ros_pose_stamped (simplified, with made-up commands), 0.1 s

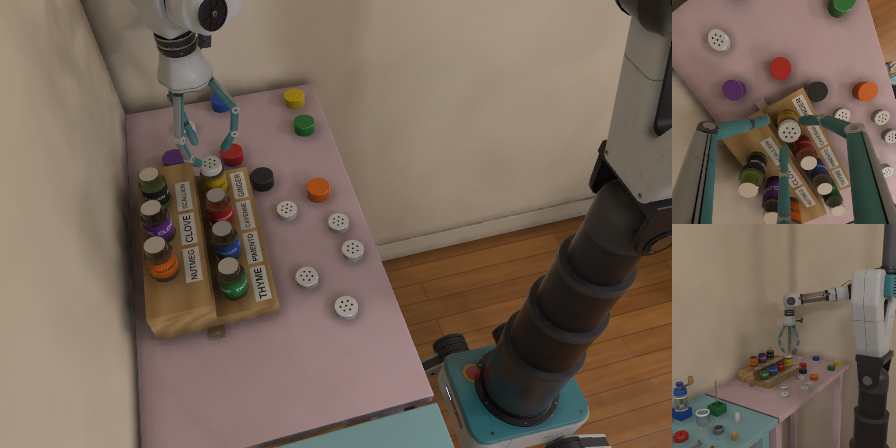R 600 -352 122, 0 3 -100, -54 84 3, 52, tips 0 -32 199, 28 17 200, -28 16 199. Base. Camera 528 386 796, -14 -60 -79, -98 22 0
pose: {position: {x: 0.6001, y: -0.3523, z: 0.1218}, orientation: {x: -0.281, y: 0.960, z: 0.015, w: 0.002}}
gripper: {position: 0.0516}
thumb: {thumb_x: 0.0000, thumb_y: -0.0319, thumb_z: 0.1992}
index: {index_x: 0.0277, index_y: 0.0168, index_z: 0.1997}
middle: {middle_x: -0.0279, middle_y: 0.0162, middle_z: 0.1990}
base: {forward: 0.0000, left: 0.0000, turn_left: 0.000}

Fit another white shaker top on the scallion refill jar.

pose: {position: {x: 0.6135, y: -0.4075, z: 0.1122}, orientation: {x: -0.280, y: 0.960, z: 0.015, w: 0.001}}
gripper: {position: 0.0510}
thumb: {thumb_x: 0.0000, thumb_y: -0.0316, thumb_z: 0.1987}
index: {index_x: 0.0276, index_y: 0.0166, index_z: 0.1998}
middle: {middle_x: -0.0280, middle_y: 0.0163, middle_z: 0.1990}
base: {forward: -0.0001, left: 0.0000, turn_left: 0.000}
